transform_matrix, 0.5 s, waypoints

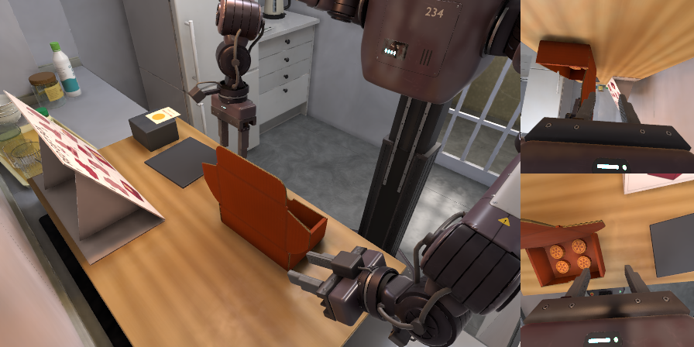R 530 -196 256, 13 6 -99, -8 -99 -8, 63. L 656 131 234, 4 -88 -47, 100 4 0, 42. Camera 938 313 711, -54 -55 -64, -71 70 -1
right matrix: 0.988 -0.076 0.133 0.530 -0.085 -0.994 0.065 -0.196 0.127 -0.075 -0.989 0.256; gripper: 0.063
left matrix: -0.014 0.999 0.036 0.656 0.469 0.039 -0.882 0.131 -0.883 0.004 -0.469 0.234; gripper: 0.042

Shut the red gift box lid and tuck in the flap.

right matrix: 0.803 -0.585 -0.112 0.562 -0.508 -0.771 0.383 -0.199 -0.310 -0.250 -0.917 0.289
left matrix: -0.017 0.999 0.036 0.658 0.468 0.040 -0.883 0.131 -0.883 0.002 -0.469 0.233
